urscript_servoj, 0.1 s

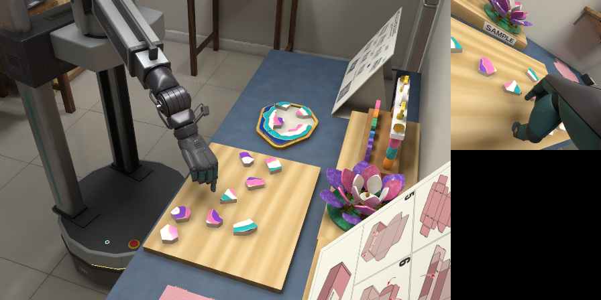R joints 25 74 46 6 -38 -11, 617 -238 867, 0 -1 -100, 95 -31 0, 29, tips 15 14 122, 15 81 123, 6 36 86, -8 31 78, -18 33 71. Torso joints 709. Base. Camera 1160 -957 1682, -44 65 -62, 83 56 0
servoj([0.4382, 1.2974, 0.046, 0.1014, -0.6568, -0.1846])
rq_move(175)
set_thumb([0.015, 0.014, 0.122])
set_index([0.015, 0.081, 0.123])
set_middle([0.006, 0.036, 0.086])
set_ring([-0.008, 0.031, 0.078])
set_little([-0.018, 0.033, 0.071])
set_torso([0.709])
set_base([0.000, 0.000, 0.0000])

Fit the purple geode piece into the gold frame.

servoj([0.4872, 1.3031, 0.066, -0.1302, -0.6525, 0.1881])
rq_move(174)
